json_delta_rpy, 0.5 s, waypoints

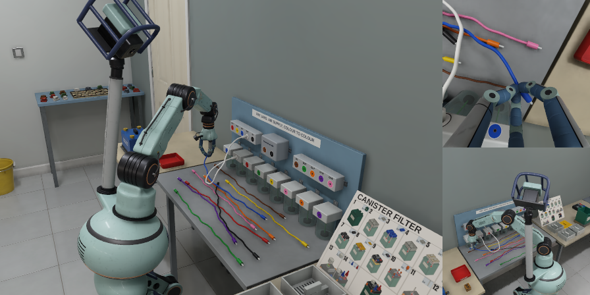R 458 394 97, -1 0 -100, 23 97 0, 0, tips 0 -2 147, 9 6 146, -7 3 148. Base. Camera -397 -1257 871, 46 81 -37, 87 -49 0

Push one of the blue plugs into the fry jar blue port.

{"arm": {"position": {"x": -1.6, "y": -10.1, "z": 11.5}, "rotation": {"roll": -0.4, "pitch": -0.1, "yaw": -21.9}, "grip": 0.19, "thumb": {"thumb_x": 0.0, "thumb_y": 23.3, "thumb_z": -15.7}, "index": {"index_x": -23.9, "index_y": -14.9, "index_z": -18.8}, "middle": {"middle_x": 30.2, "middle_y": -17.1, "middle_z": -24.8}}}
